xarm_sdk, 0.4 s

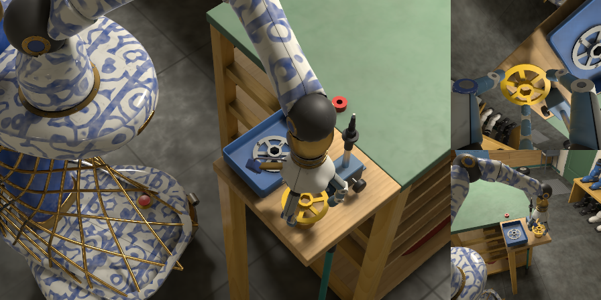R 584 17 64, 0 1 -100, 5 100 1, 77, tips 0 -47 146, 40 22 147, -41 24 146. Base. Camera 814 -584 1169, -31 47 -83, 87 49 -5
arm.set_servo_cartesian([584.5, 16.6, 64.4, 179.5, 0.2, 176.8])
arm.set_gripper_position(460)
arm.move_thumb(0.0, -46.6, 146.4)
arm.move_index(39.7, 22.4, 146.5)
arm.move_middle(-40.9, 23.5, 146.4)
base.move(0.0, 0.0, 0.0)

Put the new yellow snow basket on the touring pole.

arm.set_servo_cartesian([584.7, 17.9, 155.5, 179.5, 0.1, 176.8])
arm.set_gripper_position(372)
arm.move_thumb(0.0, -24.2, 141.6)
arm.move_index(11.8, 6.3, 137.6)
arm.move_middle(-13.0, 7.2, 137.9)
